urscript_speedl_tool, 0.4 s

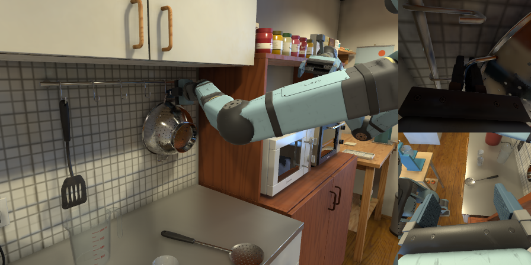R 425 -5 1019, -54 42 -73, -83 -15 53, 94. L -115 78 1107, -75 13 65, 3 99 -16, 7. Camera 541, 0 21 98, 100 -1 0

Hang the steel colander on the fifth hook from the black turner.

speedl(in_tool([0.000, 0.000, 0.000, 0.00, 0.00, 0.00]), a=5) # right
rq_move(0) # right
speedl(in_tool([0.001, 0.004, 0.000, 0.01, 0.00, 0.01]), a=5) # left
rq_move(199) # left
